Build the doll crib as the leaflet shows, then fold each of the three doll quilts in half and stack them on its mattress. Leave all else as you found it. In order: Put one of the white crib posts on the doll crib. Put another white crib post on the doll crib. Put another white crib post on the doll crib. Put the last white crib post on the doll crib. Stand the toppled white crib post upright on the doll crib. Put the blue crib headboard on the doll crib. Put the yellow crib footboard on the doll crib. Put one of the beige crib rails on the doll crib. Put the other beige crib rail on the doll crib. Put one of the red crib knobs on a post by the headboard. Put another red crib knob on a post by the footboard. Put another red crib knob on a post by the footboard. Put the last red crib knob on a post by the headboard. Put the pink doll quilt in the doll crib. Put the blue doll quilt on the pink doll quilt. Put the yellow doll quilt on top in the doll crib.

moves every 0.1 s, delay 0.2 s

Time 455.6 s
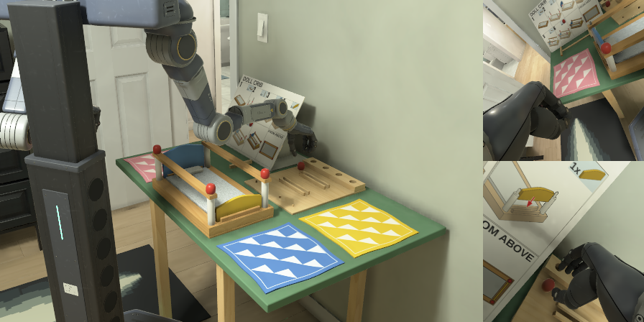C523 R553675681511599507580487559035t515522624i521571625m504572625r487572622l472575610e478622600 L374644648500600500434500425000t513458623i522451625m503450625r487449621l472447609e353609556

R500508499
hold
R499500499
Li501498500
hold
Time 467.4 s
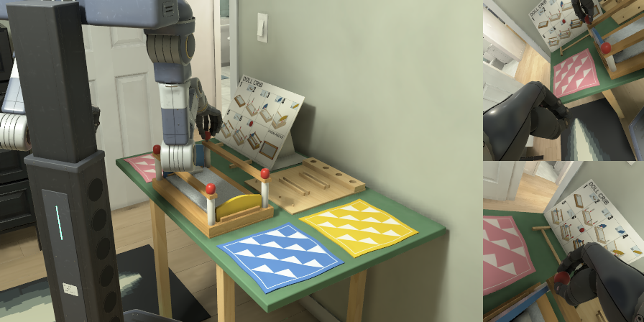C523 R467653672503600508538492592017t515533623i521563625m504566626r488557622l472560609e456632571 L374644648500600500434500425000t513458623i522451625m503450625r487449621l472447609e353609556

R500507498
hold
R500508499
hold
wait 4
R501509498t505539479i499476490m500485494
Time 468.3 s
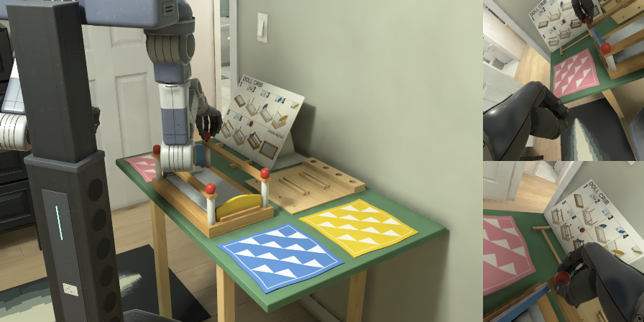C523 R467654672503600508538492592017t515533623i521563625m504566626r488557622l472560609e456632571 L374644648500600500434500425000t513458623i522451625m503450625r487449621l472447609e353609556

R501511498t506540478 Li500497500
R500512498
R501511500t505533481i493487494
R501511501t503527485i496496499m504475492r500499500l500498500
R502512501
R503513501i498494497m504474491
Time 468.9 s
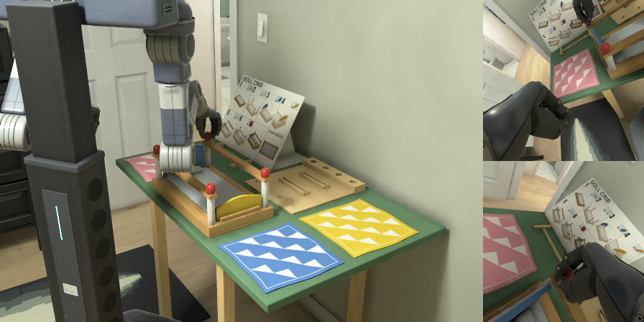C523 R467655671503600508538492592000t517545619i524546619m501574628r488557622l472560609e456632570 L373644648500600500434500425000t513458623i522451625m503450625r487449621l472447609e353609556

R504514500
R504514500
R504515500 Lt500498499
R503515500
R503515499
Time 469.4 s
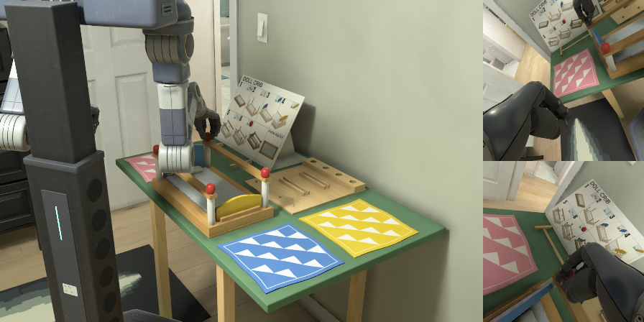C523 R466656671503600509538491592000t513546619i520544619m502577629r487557622l472558609e456632569 L373644648501600500434500425000t513458623i522451625m503450625r487449621l472447609e353609556

R503515499
R503515500
R503515500
R503516500
R502515500
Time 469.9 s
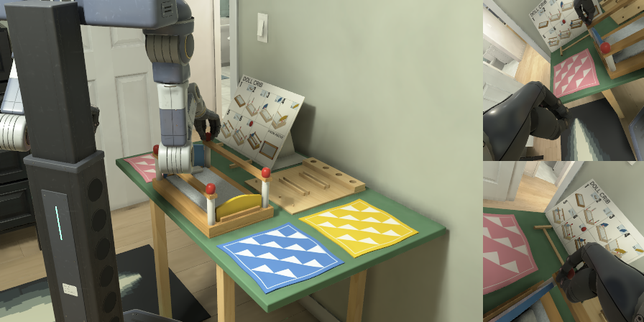C523 R466656671504599509538490592000t512547618i520543619m502577629r487557622l472558609e455632568 L373644648501600500434500425000t512459623i522451625m503450625r487449621l472447609e353609556

R503515500
R503515500
R503516499
hold
hold
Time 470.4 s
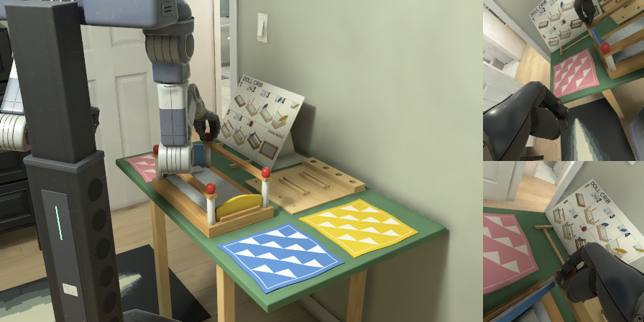C523 R466657671504599510538490592000t511547618i520543619m502578629r487557622l472558609e455632567 L373644648501600500434500425000t512459623i522451625m503450625r487449621l472447609e353609556

hold
R502507501498500501500t504513494i500498499m501484497
R503511500t500499500i500501500m500499500 Lt500497499
R503513500497500502500t500498500i500502500m500501500r500502500l500502500
Rt501498500i500503500m500503499r500503500l500503500
Rt501497500i500506501m500503499r500505500l500505500
Rt502488503i501518505m501504498r500510501l499512500
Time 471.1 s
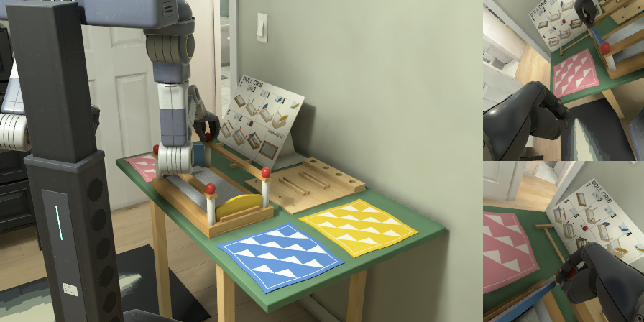C523 R465658671503600509538490592001t510545618i520542618m502580629r487557621l472558609e455632567 L373644648500600500434500425000t512459623i522451625m503450625r487449621l472447609e353609556

Rt504475506i501532508m502509497r499523501l500519500
Rt504472507i501544508m502509497r500523501l500516500
R505507502499501501500t504480504i500546506m502505497r501522501l501511500
Rt502490501i499545500m502500497r502522500
Ri498545499m502496499r503515499
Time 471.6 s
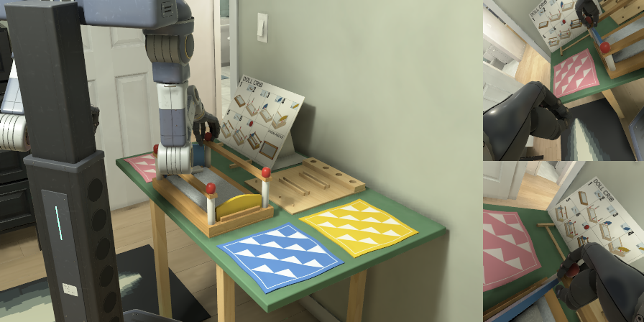C523 R465659670503600508537491592035t513524623i521557621m503591626r486571620l472578609e455632567 L373644648501600500434501425000t512459623i522451625m503450625r487449621l472447609e353609556

Rt501498500i499545499m502494500r503508499
Ri499543499m501493500r502501500
Ri499543498m500491500r501497501 Li501498500
Ri500544498m500491500r499491502
Rm500490500r499489501
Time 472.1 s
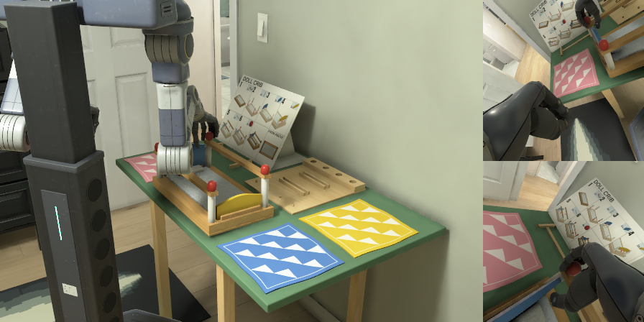C523 R464658670502600508537491593052t515514624i520568622m505593624r489593620l473583609e455632566 L373644648501600500434500425000t512459623i522451625m503450625r487449621l472447609e353609556

Rm499489500r499490501
Rm499488500r499489500
R509505504m500488500r499489500 Lt501497499
R507502504r500489499
R498494504i500491501m500500501r500498500
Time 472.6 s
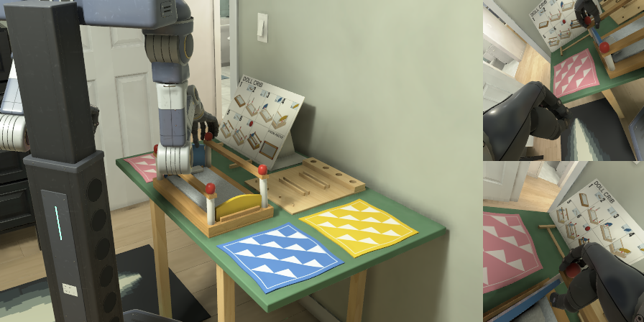C523 R464658670502600509536491593051t515514624i521568622m504590625r488587622l473583609e455632567 L373644648501600500434501425000t512459623i522452625m503450625r487449621l472447609e353609556

R495489501i501474504m499504500r500503500
R496487499i501475504m499503500
R498486499i500487501m500499500
R499486499m500497500r500501500
R500487500i500498500
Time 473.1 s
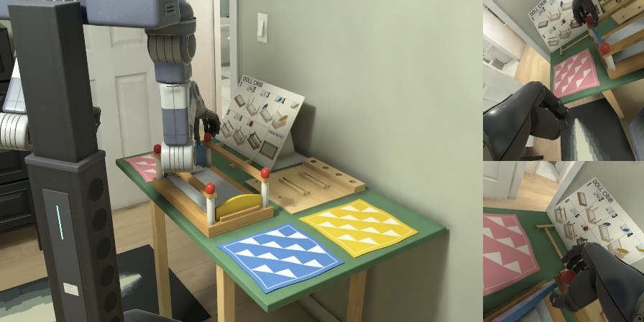C523 R465655672502600507538493592056t515514624i521586625m504583625r487580621l473583609e456632570 L374644649500600500434500425000t513459623i522452625m503450625r487449621l472447609e353609556

R501487500
R500488499
R500492499
hold
hold
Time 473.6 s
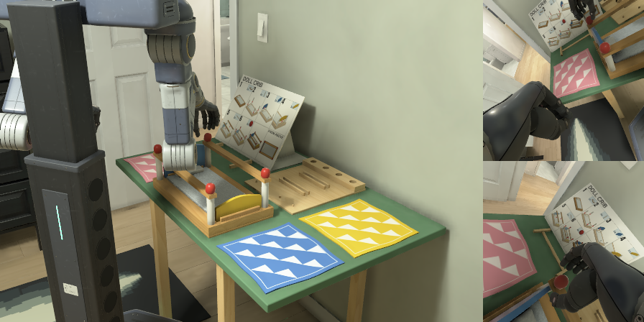C523 R464648672502600507538493592052t515514624i521581625m504581625r487580621l473583609e457632573 L374644648500600500434500425000t513459623i522452625m503450625r487449621l472447609e353609556

hold
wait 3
R500501500
hold
hold
R500499498
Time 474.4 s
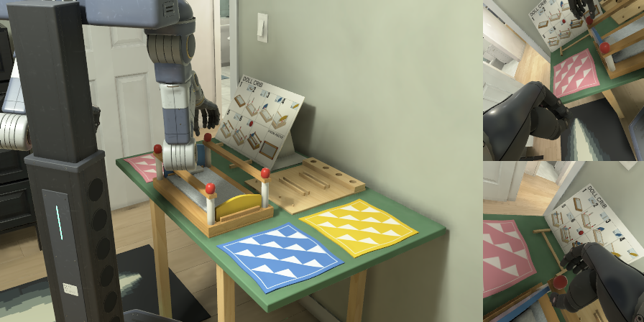C523 R464648672502600507538493592052t515514624i521580625m504581625r487581621l473583609e457632573 L374644648500600500434500425000t513459623i522452625m503450625r487449621l472447609e353609556

R500499496500504500500
R500500495499508500500
R500501494499510500500
R500501494499510500500
R499501494499509501500
R499500494499509501500
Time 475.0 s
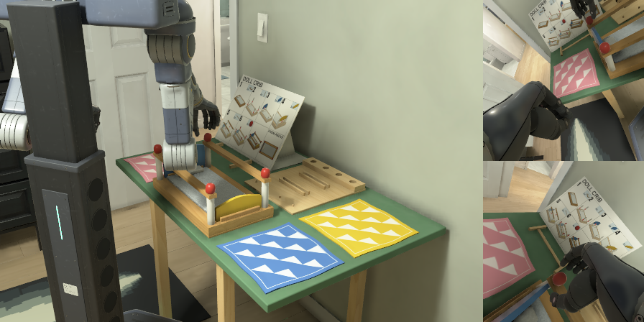C523 R465648670503600506547493588052t515514624i521580625m504581625r487581621l473583609e457632573 L374644648500600500434500425000t513459623i522452625m503450625r487449621l472447609e353609556

R500500494498510500500
R500500494498509500500
R500500496499505500500
hold
hold
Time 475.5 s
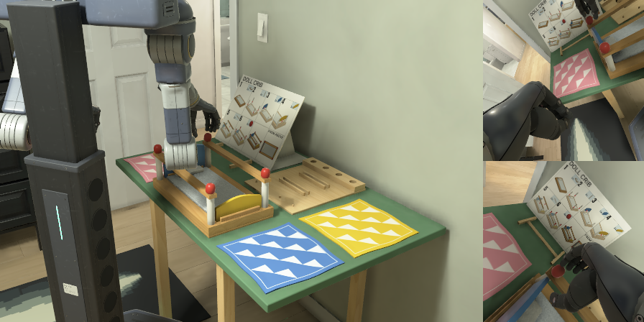C523 R465649667502600503563496578052t515514624i521580625m504581625r487581621l473583609e457632574 L374644648500600500434500425000t513459623i522452625m503450625r487449621l472447609e353609556

R500500499
R500503499
R500505499
R500506499
R499508499
R499510498
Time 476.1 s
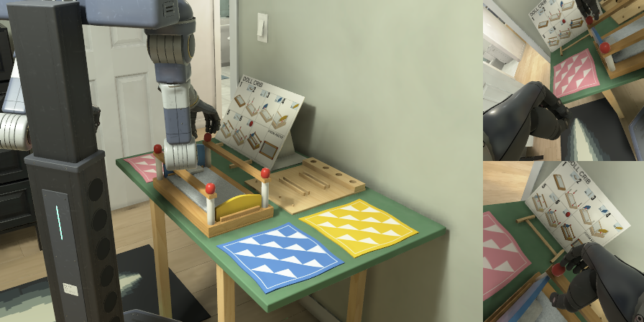C523 R465650667503600503563496577052t515514624i521581625m504581625r487581621l473583609e457632574 L374644648500600500434500425000t513459623i522452625m503450625r487449621l472447609e353609556

R500511498
R500512498 Li500498500
R500513497m500500501
R499514497
R499515497m500500502
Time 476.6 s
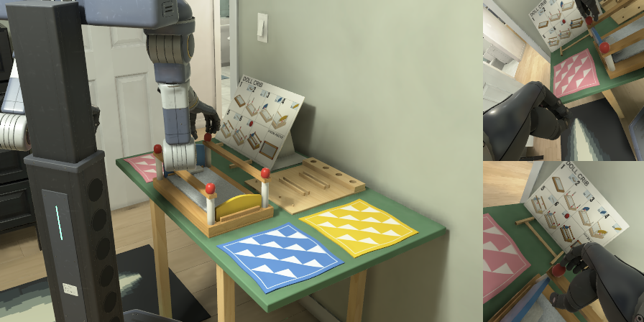C523 R465650667504600506563493577052t515514624i521580625m504580624r487581621l473583609e457632573 L373644648500600500434500425000t513459623i522452625m503450625r487449621l472447609e353609556

R500515497496500502500
hold
Rm501500503
R499516497
Ri500500501
